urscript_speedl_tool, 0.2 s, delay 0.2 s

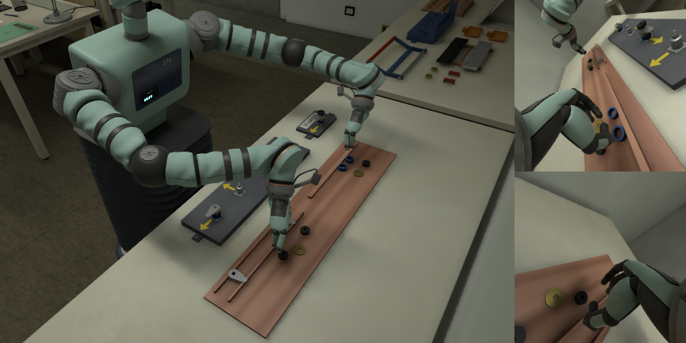R 24 742 615, 0 100 1, -22 1 -98, 22, tips 14 15 91, 14 64 92, 5 37 62. L 241 738 968, -1 100 -1, 38 1 92, 5, tips 15 -26 90, 15 -51 91, 5 -37 62. Base. Camera 795, -3 65 76, 100 5 0

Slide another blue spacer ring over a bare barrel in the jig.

speedl(in_tool([-0.002, 0.001, 0.007, 0.01, 0.01, 0.05]), a=5) # right
rq_move(186) # right
set_thumb([0.000, 0.000, 0.000]) # right
set_index([0.000, 0.000, 0.000]) # right
set_middle([0.000, 0.000, 0.000]) # right
speedl(in_tool([-0.002, 0.002, 0.005, 0.00, -0.01, 0.05]), a=5) # left
rq_move(238) # left
set_thumb([0.000, 0.000, 0.000]) # left
set_index([0.000, 0.000, 0.000]) # left
set_middle([0.000, 0.000, 0.000]) # left
set_base([0.000, 0.000, 0.00])
